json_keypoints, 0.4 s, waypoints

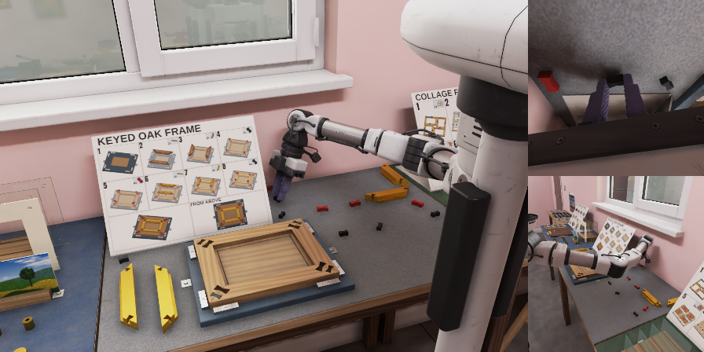R 854 151 26, -12 38 -92, -95 -31 -1, 21. Base. Camera -177 466 613, 87 -23 -44, -28 -96 -5
{"arm": {"points": [868.0, 105.3, 136.0, 873.1, 157.1, 26.0, 834.4, 144.2, 25.7]}, "base": [0.0, 0.0, 0.000]}

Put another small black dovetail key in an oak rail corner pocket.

{"arm": {"points": [824.9, 109.1, 180.2, 813.7, 155.4, 69.7, 795.7, 146.8, 69.6]}, "base": [-0.2, -0.1, 0.000]}
